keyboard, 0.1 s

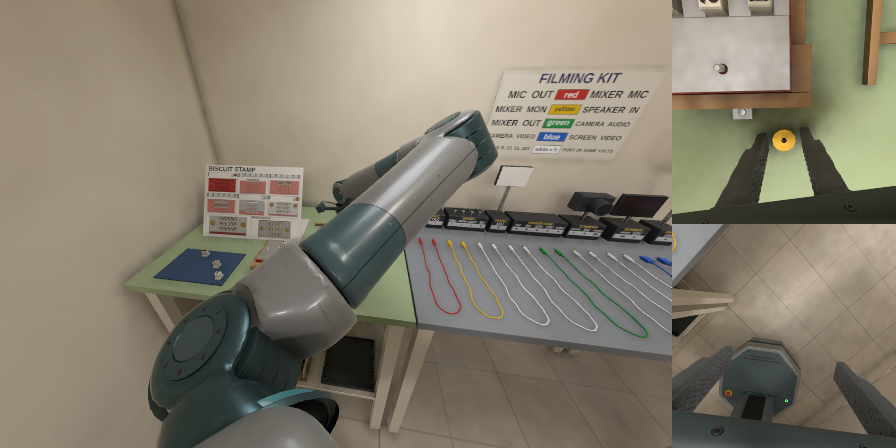R 444 275 56, 0 100 0, 50 0 -87, 128. L 32 517 629, 0 100 0, 3 0 100, 40. Base. Head 60 31. Camera 532, 0 51 86, 100 0 0

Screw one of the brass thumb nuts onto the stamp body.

-
